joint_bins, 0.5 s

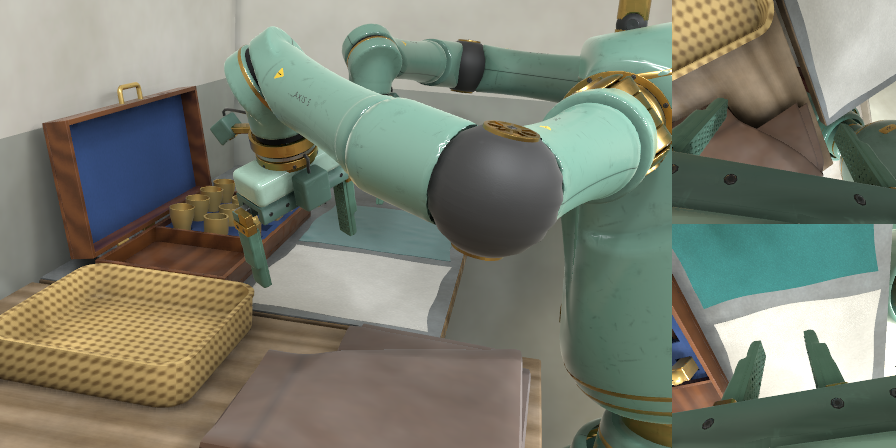R joints 106 12 -85 96 -128 118 -57, 480 6 103, -1 -1 -100, -98 -21 1, 41. L joints 64 90 -39 122 147 -106 42, 396 350 129, -2 -37 -93, -42 -84 34, 110. Torso joints 199. Base. Camera 13 1074 411, 41 -86 -29, -89 -45 5

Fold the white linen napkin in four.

128 128 128 128 128 128 128 95 247 60 5 138 105 119 105 255 128 128 128 128
